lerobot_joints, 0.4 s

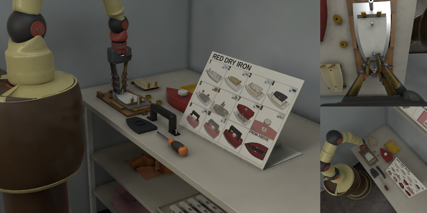R joints -7 10 44 105 1 20 -74, 463 58 52, 1 0 -100, -99 16 -1, 21. Torso joints 252. Base. Camera -667 -1412 701, 63 68 -37, 74 -68 1
{"j1.pos": -7.4, "j2.pos": 9.8, "j3.pos": 43.9, "j4.pos": 105.2, "j5.pos": 0.5, "j6.pos": 20.4, "j7.pos": -73.9, "grip.pos": 16, "t1.pos": 251.6, "forward.pos": 0.0, "left.pos": 0.0, "turn_left.pos": 0.0}

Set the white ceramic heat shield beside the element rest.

{"j1.pos": -7.4, "j2.pos": 6.2, "j3.pos": 41.8, "j4.pos": 107.1, "j5.pos": 0.4, "j6.pos": 24.3, "j7.pos": -73.7, "grip.pos": 0, "t1.pos": 251.7, "forward.pos": -0.1, "left.pos": 0.0, "turn_left.pos": 0.0}
